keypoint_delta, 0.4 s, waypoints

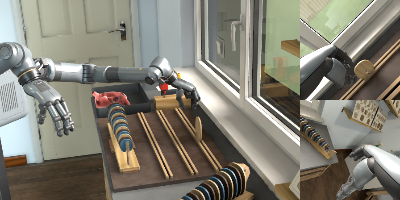R -304 519 1253, 0 100 0, 79 0 -61, 96, tips 17 -13 122, 29 106 123, 6 107 125, -18 107 121. L 132 746 1933, 9 100 0, -100 9 3, 26, tips 16 -25 124, 25 -68 124, 6 -68 124, -13 -41 66. Base. Camera 1727, -2 34 94, 100 5 0

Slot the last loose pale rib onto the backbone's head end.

R499500499500500501500500501 L540527477503500500502499516t500500500i500500500r500500500 B500500500
